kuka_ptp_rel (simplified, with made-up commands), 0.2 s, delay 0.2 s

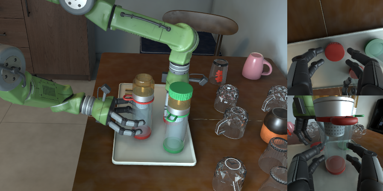R joints -64 0 34 17 64 88 12, 471 49 62, 96 -23 -18, -23 -97 0, 54, tips 18 -35 146, 18 36 147, -18 36 146, -18 -35 146. L joints -10 21 42 13 26 -90 111, 586 108 49, 0 1 -100, -28 -96 0, 61, tips 18 38 146, 18 -38 147, -18 -38 146, -18 38 147. Torso joints 779. Base. Camera 375 -696 656, 11 82 -56, 99 -10 4

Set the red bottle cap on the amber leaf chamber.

R: PTP_REL {A1 0.01, A2 0.05, A3 -0.04, A4 -0.01, A5 0.00, A6 -0.01, A7 0.00}
R: GRIP(39.5)
L: PTP_REL {A1 0.16, A2 0.97, A3 -1.80, A4 -0.13, A5 -0.48, A6 1.22, A7 -0.64}
L: GRIP(60.8)
